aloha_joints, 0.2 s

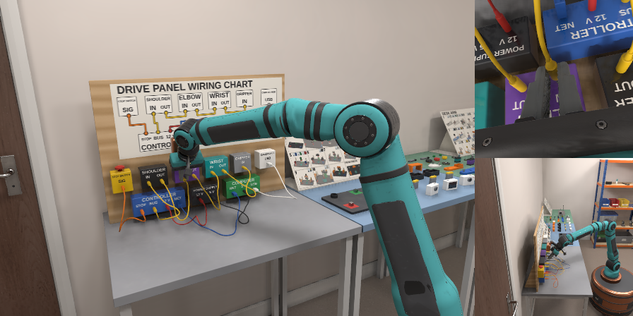R joints -42 15 86 -23 50 40, 744 523 165, 57 12 -81, -21 98 0, 10. Camera -416 562 517, 95 -20 -24, -22 -98 -4
[-0.729, 0.255, 1.495, -0.393, 0.868, 0.696, 0.09]

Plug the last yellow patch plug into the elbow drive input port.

[-0.726, 0.265, 1.481, -0.391, 0.869, 0.691, 0.00]
